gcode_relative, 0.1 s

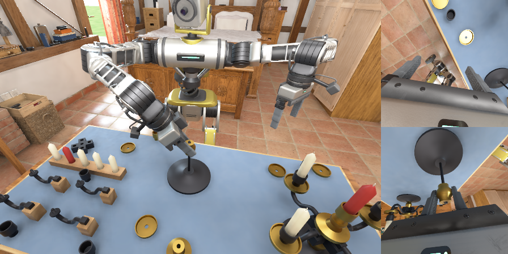R 513 32 138, -18 54 -82, -95 -31 0, 35. L 370 340 166, 0 0 -100, 66 -75 0, 110. Base. Camera 895 63 488, -81 -6 -59, -8 100 1

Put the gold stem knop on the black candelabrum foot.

T1 G91 G1 X-0.2 Y0.1 Z-15.1 A0.0 B0.0 C0.0 S24.5
